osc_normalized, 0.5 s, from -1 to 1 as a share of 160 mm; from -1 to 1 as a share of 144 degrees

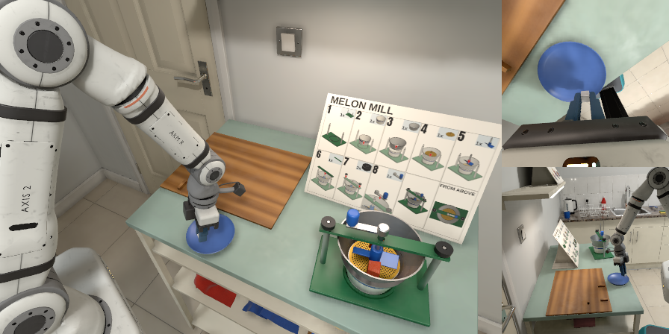R 396 43 50, -22 8 -97, -32 -95 0, 15. Base. Camera 224 -432 693, 45 60 -66, 75 -66 -8

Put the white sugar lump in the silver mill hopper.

[0.453, -0.437, 0.460, -0.001, 0.002, 0.059, 0.77, 0.000, 0.000, 0.000]
